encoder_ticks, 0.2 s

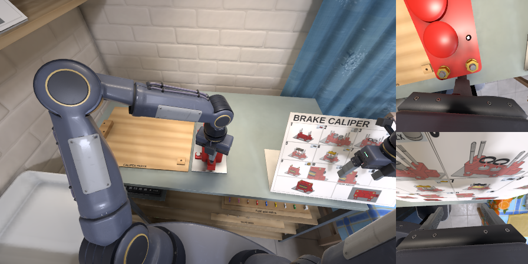R joints -32 18 -69 97 1 65 -42, 383 -420 967, 0 1 -100, 12 -99 -1, 92. L joints -2 36 41 106 -42 67 52, 386 32 919, 0 0 -100, -21 -98 0, 0. Torso joints 453. Base. Head 12 50. Camera 48 15 1462, 62 13 -77, 20 -98 0
1686,2256,1259,3152,2061,2784,1566,92,2027,2452,2512,3256,1575,2811,2635,0,453,0,0,2048,2180,2620

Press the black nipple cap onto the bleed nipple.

1686,2256,1259,3152,2061,2784,1566,92,2025,2455,2510,3257,1573,2809,2637,0,453,0,0,2048,2181,2620
